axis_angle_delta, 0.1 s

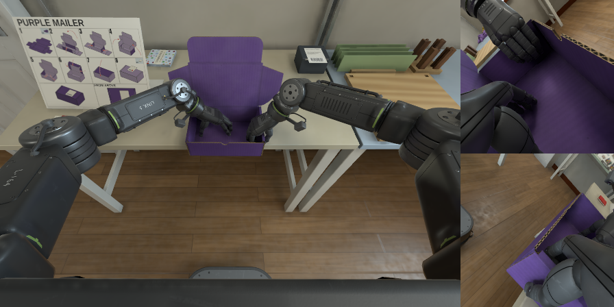R 524 -100 851, 2 -14 -99, -11 98 -14, 12, tips 14 32 103, 17 57 105, 4 56 105, -10 55 101, -23 56 92. L 578 54 832, 1 -2 -100, -7 100 -2, 81, tips 13 9 103, 17 -88 104, 4 -90 104, -10 -89 102, -24 -87 86. Base. Head 0 55. Camera 122 0 1373, 57 0 -82, 0 -100 0

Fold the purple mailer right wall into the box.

right position: 0.1 0.1 -0.2; rotation: 0.96 0.27 -0.01 1.3; gripper: 0.0; thumb: 0.4 2.8 -1.6; index: -0.1 -1.7 -0.5; middle: 0.0 -0.8 -0.3; ring: 0.0 -0.2 0.0; little: 0.0 -0.2 0.0
left position: 0.0 0.1 -0.9; rotation: 0.90 0.43 0.00 1.1; gripper: 8.0; thumb: 0.0 -0.1 0.2; index: 0.0 0.0 0.0; middle: -0.1 0.1 0.1; ring: 0.0 0.1 0.0; little: 0.0 0.0 -0.1
base: 0.0 0.0 0.0
